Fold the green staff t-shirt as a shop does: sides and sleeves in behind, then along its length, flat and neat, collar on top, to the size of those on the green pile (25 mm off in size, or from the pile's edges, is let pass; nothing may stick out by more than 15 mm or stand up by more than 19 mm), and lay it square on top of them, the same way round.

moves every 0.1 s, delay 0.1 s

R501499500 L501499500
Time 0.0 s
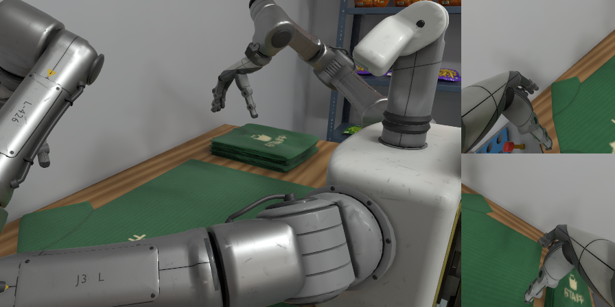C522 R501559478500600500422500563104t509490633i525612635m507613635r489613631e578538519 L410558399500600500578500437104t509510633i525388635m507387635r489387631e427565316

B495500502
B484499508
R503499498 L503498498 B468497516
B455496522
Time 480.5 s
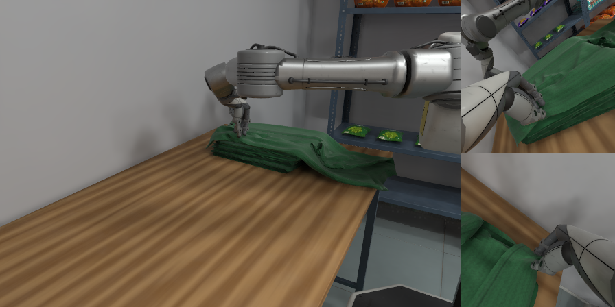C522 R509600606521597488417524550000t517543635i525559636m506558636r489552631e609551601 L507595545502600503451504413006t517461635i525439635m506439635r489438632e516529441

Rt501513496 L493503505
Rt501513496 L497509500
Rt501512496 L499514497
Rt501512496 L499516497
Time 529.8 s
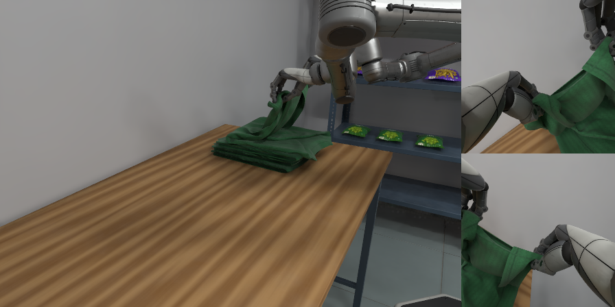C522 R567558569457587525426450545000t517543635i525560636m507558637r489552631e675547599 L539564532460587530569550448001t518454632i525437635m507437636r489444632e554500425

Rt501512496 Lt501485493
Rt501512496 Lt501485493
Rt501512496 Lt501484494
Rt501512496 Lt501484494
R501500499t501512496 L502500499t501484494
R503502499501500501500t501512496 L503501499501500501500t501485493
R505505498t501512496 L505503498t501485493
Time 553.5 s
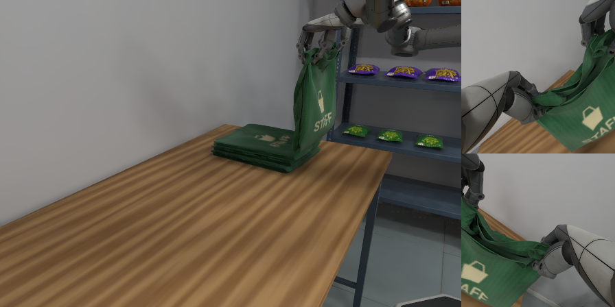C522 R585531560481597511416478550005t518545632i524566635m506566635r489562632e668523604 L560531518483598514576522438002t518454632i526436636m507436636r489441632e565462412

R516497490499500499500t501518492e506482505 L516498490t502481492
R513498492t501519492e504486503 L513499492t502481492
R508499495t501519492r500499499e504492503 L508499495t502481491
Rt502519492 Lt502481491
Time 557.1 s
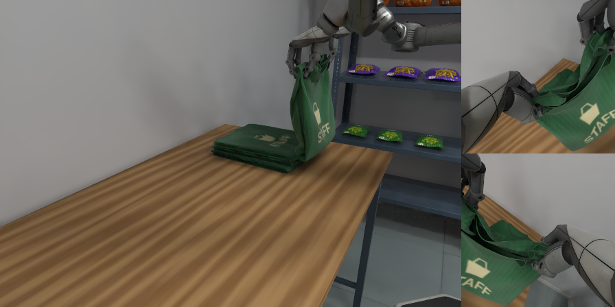C522 R578542564496600503414495551005t518545633i525565636m507566635r489560632e668520604 L553542522496600503577505437002t518455633i526437636m507436636r489441632e563463419

R489501506499500498500t502521491r500499500 L489500506499500498500t502480491i497516494
R489501506499500498500t502521491i498484494 L489501506499500498500t502480491
R490502506499500498500t502521491m499491496r500499500 L489502506499499498500t502480491
R490502506499500499500t502521490 L490503506499499499500t502480491
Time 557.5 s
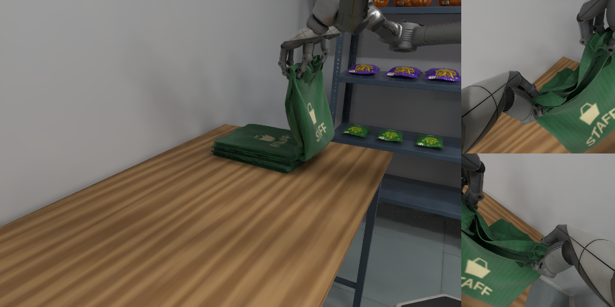C522 R573543567500600500414500551005t518544633i526565636m507566636r489560632e666519603 L548543525500600501578501437002t518455633i525437636m506436635r489441632e563464422

R491503505499500499500t502521490 L491503506498500499500t502480491
R491504505499500499500t502521490 L491504505t502480491
R491505505499500499500t502521491 L491505505499500499500t502480491e500503511
R491506505499500499500t502522491e494499497 L491506505499500498500t502480491
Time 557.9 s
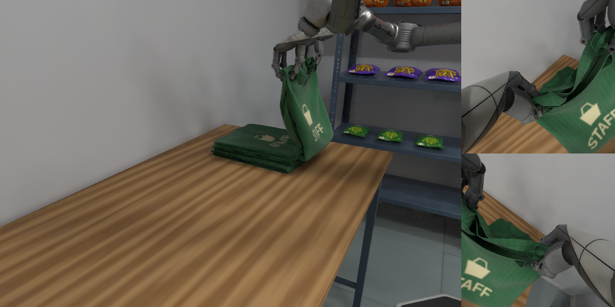C522 R569545569502600498414503551005t518544633i526564635m506565636r489559632e664520602 L544545527502600498578498437002t518455633i525437636m506436635r489441632e563465425

R491507505499500498500t502522491 L491506505t502480491
R492507506t502522491 L491508505499500499500t502480491
R492508505500500499500t502522490 L491509505499500499500t502480491
R492509505500500499500t502522490 L492509505499500499500t502480491
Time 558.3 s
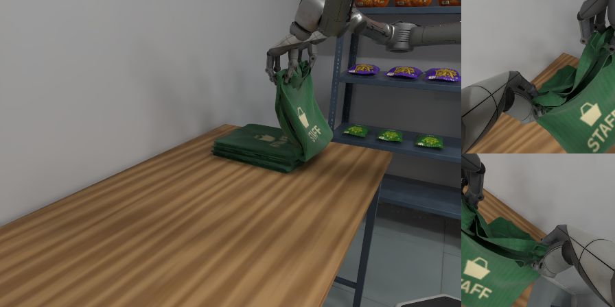C522 R565549572505600497414506551005t518544633i526564635m506565636r489559632e662520601 L540549530505600496577494437002t518455633i525437636m506436635r489441632e563467429

R492510504499500499500t502522490 L493509504499500499500t502480491
R493510504499500499500t502522490 L493509503t502480491
R494509504t502522490 L494509503t502480491
R496507502500500500500t502522490 L495507503500500500500t502480491
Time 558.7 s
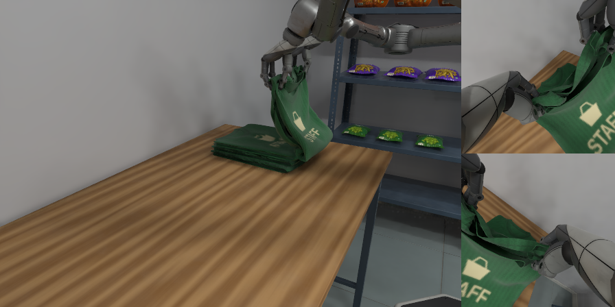C522 R562553574507600496415508551005t518544633i526564635m506565636r489559632e660521599 L537553532506600495577492437002t518455633i525437636m506436635r489441632e562470432

R497505501t502522490 L497505502t502480491
R499502500500500500500t502522490 L499502500t502480491
R500500500t502522490 L500500499500500500500t502480491
Rt502522490 L501499499t502480491
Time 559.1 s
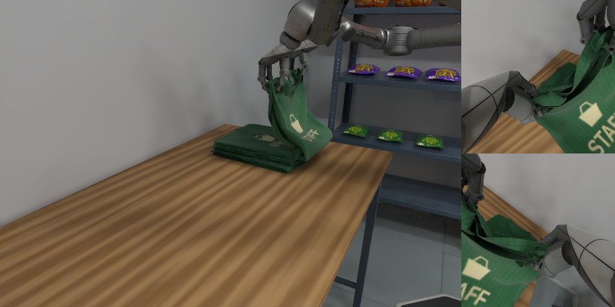C522 R560555574507600496415509551005t518544633i526564635m506565636r489559632e659523599 L535555533506600495577492437002t518455633i525437636m506436635r489441632e561472434

Rt502522490 Lt502480491
Rt502522490 Lt502480491
Rt502522490 Lt502480491
Rt502522490 Lt502480491
Rt502522490 Lt502480491
R502497499t502522490 L502498499t502480491
R503495498t502522490 L502495498t502480491
R504491497t502522490 L503491497t502480491
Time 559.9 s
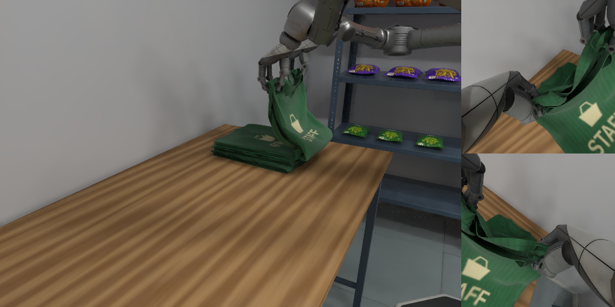C522 R560555575507600496415509551005t518544633i526564635m506565636r489559632e659523599 L535555533507600495577492437002t518455633i525437636m506436635r489441632e561472434

R505488497t502522490 L505488497t502480491
R506485496t502522490 L507486496500500501500t502480491
R507484495501500501500t502522490 L508484495t502480491e503490498
R508483495t502522490 L508483494501500501500t502480491e504489496
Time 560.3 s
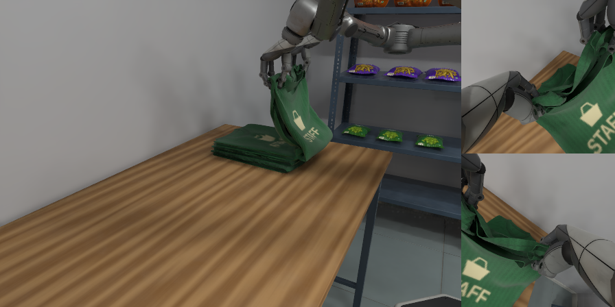C522 R562551574507600496415508551005t518544633i526564635m506565636r489559632e659521599 L537551532506600495577492437002t518455633i525437636m506436635r489441632e562470432

R509483494501499502500t502522490 L509483494501500501500t502480491
R510484494t502522490 L510484494501500501500t502480491
R510484494501500501500t502522490 L510484494501500501500t502480491
R511485494501500501500t502522490 L510486493501500501500t502480491
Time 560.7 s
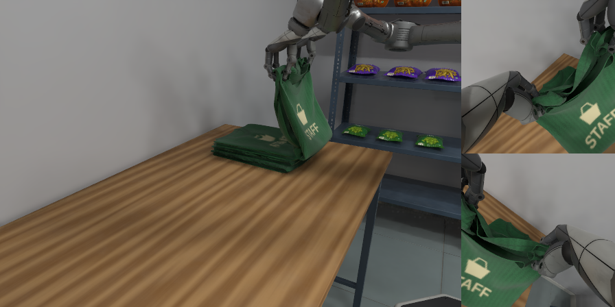C522 R565545572505600497414505551005t518544633i526564635m506566636r489559632e661518600 L540544530504600497578495437002t518455633i525437636m506436635r489441632e564465429

R511486494501500502500t502522490 L510486493501500502500t502480491
R511486493501500502500t502522490 L512486493501500502500t502480491
R512486492501500502500t502522490 L513486493501500502500t502480491
R513486492502500503500t502522490 L513485492502500503500t502480491
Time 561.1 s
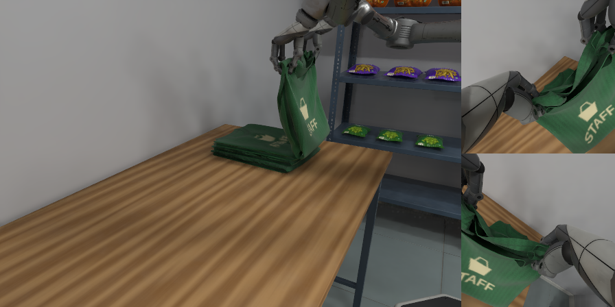C522 R569539569502600499414502551005t518544633i526564635m506566636r489559632e662516602 L544539527502600498578497437002t518455633i525437636m506436635r489441632e565462425

R514485491502500503500t502522490 L513485492503500503500t502480491
R514486491502500503500t502522490e506493504 L514487491503500503500t502480491
R514487491502500503500t502521490 L515489491502500503500t502480491e503493492
R515490491502499503500t502521490 L515490491501500502500t502480491e503493493
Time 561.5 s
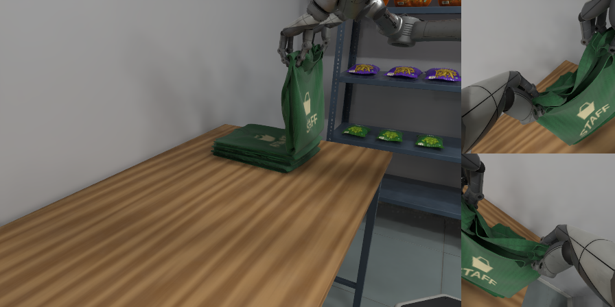C522 R574533566497600501414497552005t518544633i526564635m506566636r489559632e665514603 L549533524497600502578503437002t518455633i525437636m506436635r489441632e566459420

R515492491t502521490 L515492491501500502500t502480491e502495493
R516495491501500501500t502522491 L516495490t502480491e502497494
R516497490t502522491 L516498490t502480491e501498495
R517499489t502521491 L517499490t502480491e501498495
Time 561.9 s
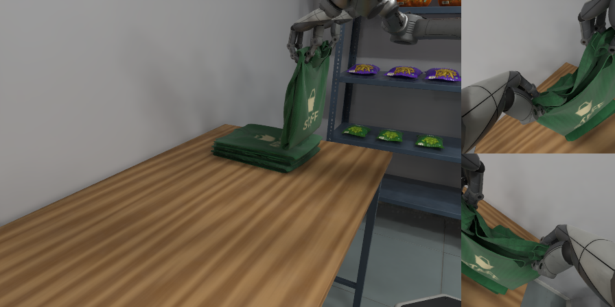C522 R580530563494600504414493551005t518544633i526564635m506566636r489559632e667512605 L555530521494600504578507437002t518455633i525437636m506436635r489441632e567456416

R518499489t502522491 L519500489500500500500t502480491e501498495
R520499489t502522490e508490504 L520500488t502480491e501498495
R520500488t502522490e509486505 L520500488t502480491e501499495
R519501488t502521490e506491503 L518501489t502480491e501499496
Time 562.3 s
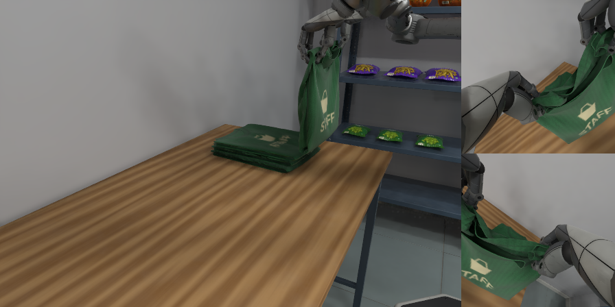C522 R587531558494600504414492551005t518544633i526564635m506566636r489559632e670511606 L562531517494600505578507437002t518455633i525437636m506436635r489441632e568455413

R516501490t502521490 L516502490t502480491e501499497
R512502492t502521491 L512502492t502480491
R509503495t502521491 L509503494t502480491
R506505496t502521491 L507505496t502480491
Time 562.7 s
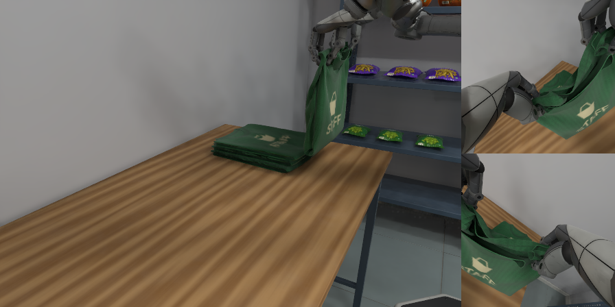C522 R593531554494600504414492551005t518544633i526564635m506566636r489559632e672508607 L568531513494600505578507437002t518455633i525437636m506436635r489441632e569455411

R505508497499500499500t502522491 L505508498t502480491
R504512497t502522491 L503512498499500499500t502480491
R503516498499500498500t502522491 L503517498499500498500t502480491
R502518499t502522490 L502518499t502480491
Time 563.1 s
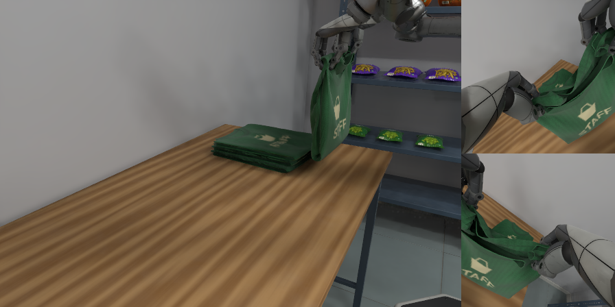C522 R595535553494600503414494551005t518544633i526564635m506566636r489559632e672511607 L570535512495600504578506437002t518455633i525437636m506436635r489441632e567456412

R501518499t502522490 L502518499499500499500t502480491
R501515499499500499500t502522490 L502515499t502480491
R501512499t502521490 L502512499t502480491
R502507499t502521490 L501507499500500499500t502480491e498503503
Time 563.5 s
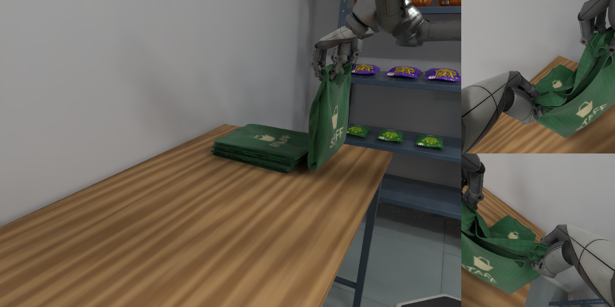C522 R596543553497600502414496552005t518544633i526564635m506566636r489559632e673516607 L571543511497600502578504437002t518455633i525437636m506436635r489441632e565461414

Rt502521490 Lt502480491
Rt502522491 L501499499500500500500t502480491
Rt502522491 Lt502480491
Rt502522491 Lt502480491
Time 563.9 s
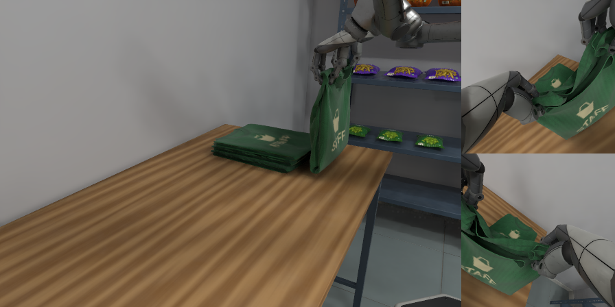C522 R596545553497600502414497552005t518544633i526564635m506566636r489559632e673517607 L571545511497600502578503437002t518455633i525437636m506436635r489441632e564462415

Rt502522490 Lt502480491
Rt502522490 Lt502480491
Rt502522490 Lt502480491
Rt502522490 Lt502480491
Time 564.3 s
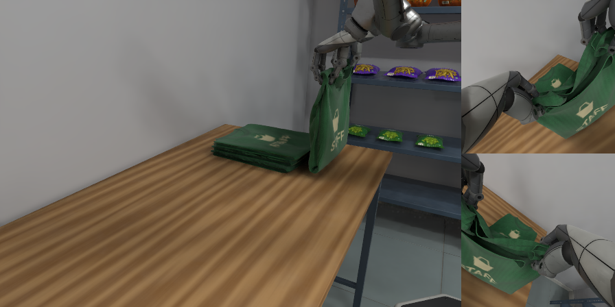C522 R596545553497600502414497552005t518544633i526564635m506566636r489559632e673517607 L571545511497600502578504437002t518455633i525437636m506436635r489441632e564462415

Rt502521490 Lt502480491
Rt502521490 Lt502480491
Rt502521491 Lt502480491
Rt502522491 Lt502480491
Rt502522491 Lt502480491
Rt502522491 Lt502480491
Rt502522490 Lt502480491
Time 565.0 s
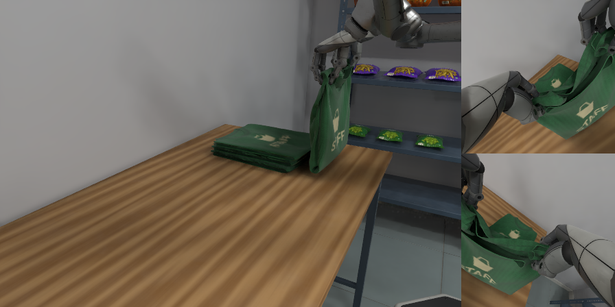C522 R596545553497600502414497552005t518544633i526564635m506566636r489559632e673517607 L571545511497600502578504437002t518455633i525437636m506436635r489441632e564462415

R499499500t502522490 L499499500t502480491
R496499502t502522490 L497499501t502480491
R493499504t502521490 L494499503t502480491
R491499505t502521490 L491499505t502480491
R489499506500499499500t502521490 L488499507499500499500t502480491
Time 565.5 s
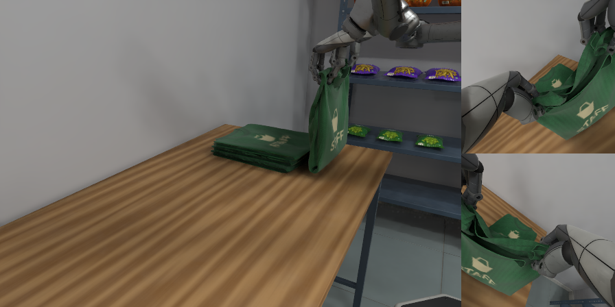C522 R594545554497600502414497552005t518544633i526564635m506566636r489559632e673517607 L569545512497600502578504437002t518455633i525437636m506436635r489441632e564462415

R487499508t502522491 L486499508t502480491
R486498509499500499500t502522491 L486499509499500499500t502480491
R485498508t502522491 L486499508t502480491
R486499508499500499500t502522490 L486498508499500499500t502480491
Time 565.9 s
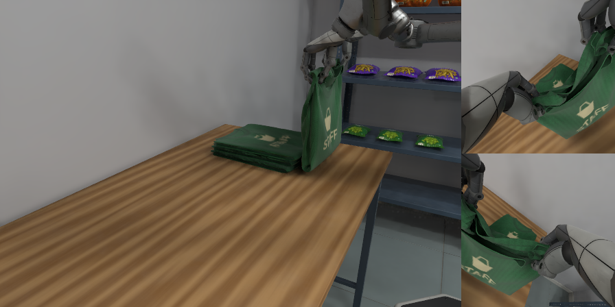C522 R588545558499600501414499551005t518544633i526564635m506566636r489559632e672517606 L563545516499600501578501437002t518455633i525437636m506436635r489441632e564462417

R486499508t502522490 L485498508t502480491e500500508
R486498508499500499500t502522490 L485498509499500499500t502480491e500499509
R486499508499500499500t502522490 L486499509499500499500t502480491e499501508
R486499509499500499500t502522490 L486499508499500499500t502480491e499502509
